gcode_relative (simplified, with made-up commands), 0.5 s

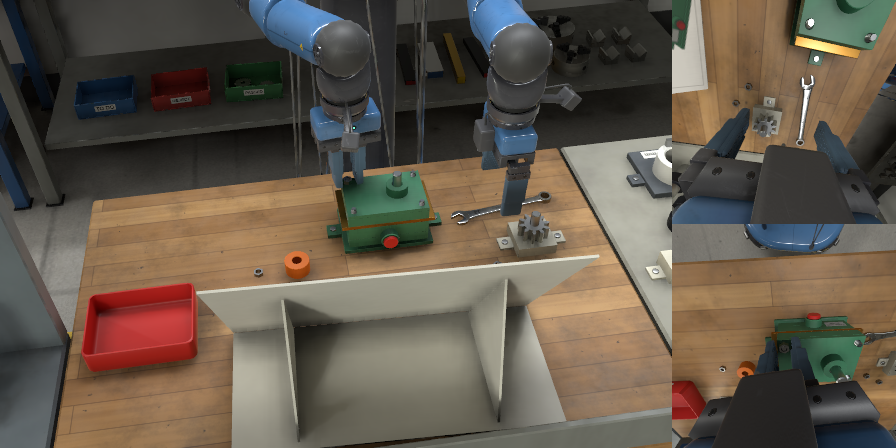R 475 -41 89, 0 0 -100, -24 97 0, 22. L 526 187 102, 0 0 -100, -99 -11 0, 94. Base. Camera 1353 -45 839, -72 -1 -70, 2 100 -4

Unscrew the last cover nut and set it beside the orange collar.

T1 G91 G1 X0.1 Y0.1 Z0.2 A0.0 B0.0 C-36.7 S20.1
